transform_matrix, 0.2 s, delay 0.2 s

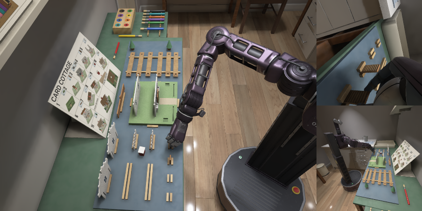R 390 -443 53, 27 -42 -87, 83 56 -1, 9, tips 13 23 105, 13 53 105, 5 37 61, -8 34 55, -18 33 49. Base. Camera 744 -189 877, -45 -40 -80, -61 79 -5
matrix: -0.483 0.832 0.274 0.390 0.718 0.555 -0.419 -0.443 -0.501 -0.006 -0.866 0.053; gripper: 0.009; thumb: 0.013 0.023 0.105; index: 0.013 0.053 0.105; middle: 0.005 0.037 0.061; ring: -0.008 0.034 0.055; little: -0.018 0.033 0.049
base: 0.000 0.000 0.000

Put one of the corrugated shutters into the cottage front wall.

matrix: -0.483 0.832 0.274 0.390 0.718 0.555 -0.419 -0.443 -0.501 -0.006 -0.866 0.067; gripper: 0.000; thumb: 0.014 0.034 0.102; index: 0.014 0.045 0.102; middle: 0.005 0.037 0.057; ring: -0.008 0.034 0.051; little: -0.017 0.033 0.046
